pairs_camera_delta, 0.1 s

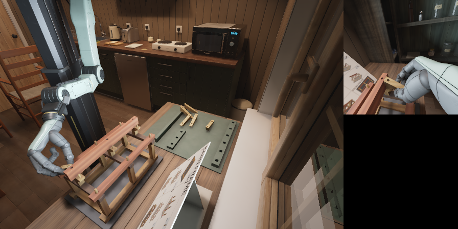R -352 173 531, 57 81 12, -55 49 -68, 12, tips 20 38 149, 31 68 150, 8 70 149, -14 46 71. Base. Camera 594, -2 -82 -57

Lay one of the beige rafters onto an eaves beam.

position x=+1 y=-1 z=+0 grip=-1 thumb thumb_x=+0 thumb_y=-1 thumb_z=-1 index index_x=+0 index_y=+1 index_z=+0 middle middle_x=+0 middle_y=+1 middle_z=+1 ring ring_x=+0 ring_y=+0 ring_z=+0 | base forward=+0 left=+0 turn_left=+0.0
